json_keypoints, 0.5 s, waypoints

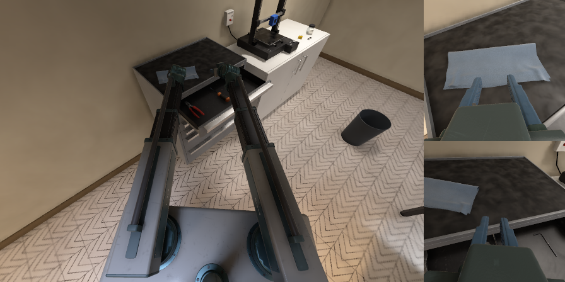R 920 43 202, 80 36 -47, 42 -91 1, 19. L 899 258 183, 80 24 -55, 29 -96 0, 42. Camera 34 5 766, 56 3 -83, 6 -100 0
{"right": {"points": [823.8, -0.3, 259.4, 911.8, 61.1, 202.2, 928.1, 25.8, 202.6]}, "left": {"points": [803.0, 229.0, 249.8, 907.4, 228.2, 183.1, 889.7, 287.6, 183.4]}}

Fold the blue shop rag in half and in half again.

{"right": {"points": [816.0, -27.7, 258.4, 902.0, 34.9, 200.0, 918.2, 2.8, 200.6]}, "left": {"points": [824.6, 237.3, 247.5, 927.3, 235.8, 178.1, 909.6, 295.1, 178.3]}}
